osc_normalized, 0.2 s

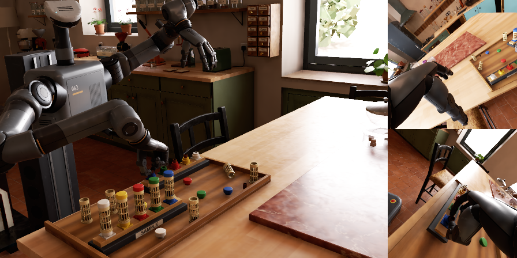R 496 -208 60, 0 1 -100, 25 97 1, 6, tips 17 29 108, 25 59 110, 6 44 71, -13 41 63. L 504 161 334, 0 0 -100, -97 26 0, 96, tips 17 13 122, 29 -106 123, 6 -107 125, -18 -107 121. Camera 1048 -1196 549, -37 88 -30, 93 37 -4

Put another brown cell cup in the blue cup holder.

[0.002, 0.001, 0.088, 0.000, 0.000, -0.007, 0.78, 0.003, 0.005, -0.002, 0.003, 0.014, 0.000, 0.000, 0.000, 0.014, 0.000, 0.000, 0.008, 0.000, 0.000, 0.000, 0.000, 0.000, 0.000, -1.00, 0.000, 0.000, 0.000, 0.000, 0.000, 0.000, 0.000, 0.000, 0.000, 0.000, 0.000, 0.000]
